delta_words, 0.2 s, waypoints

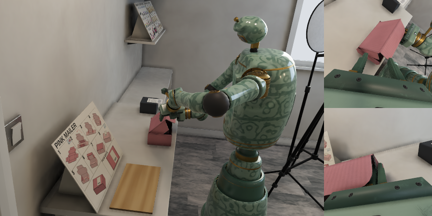R 57 648 1533, -99 12 6, 7 3 100, 2. L 67 580 1322, -14 76 63, 94 -10 33, 57. Base. Camera 1551, 3 37 93, 100 -7 0

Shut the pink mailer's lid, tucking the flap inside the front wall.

R down 1 tipaway 0 close 2 L left 12 up 7 away 20 tipnear 8 cw 11 tipright 9 open 15 B500500500
